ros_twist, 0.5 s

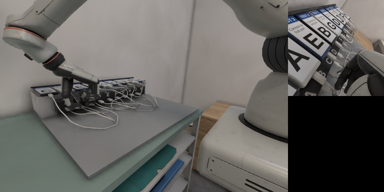R 637 179 46, -2 -6 -100, -2 -100 6, 3, tips 24 49 154, 25 85 157, 9 62 105, -14 57 94, -30 55 84. Base. Camera 123 427 254, 62 -74 -27, -76 -65 5

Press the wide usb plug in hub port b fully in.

twist: {linear: {x: 0.003, y: -0.001, z: -0.020}, angular: {x: 0.00, y: 0.00, z: 0.00}}
gripper: {position: 0.003}
thumb: {thumb_x: 0.000, thumb_y: 0.000, thumb_z: 0.000}
index: {index_x: 0.000, index_y: 0.000, index_z: 0.000}
middle: {middle_x: 0.000, middle_y: 0.000, middle_z: 0.000}
ring: {ring_x: 0.000, ring_y: 0.000, ring_z: 0.000}
little: {little_x: 0.000, little_y: 0.000, little_z: 0.000}
cmd_vel: {linear: {x: 0.000, y: 0.000}, angular: {z: 0.000}}
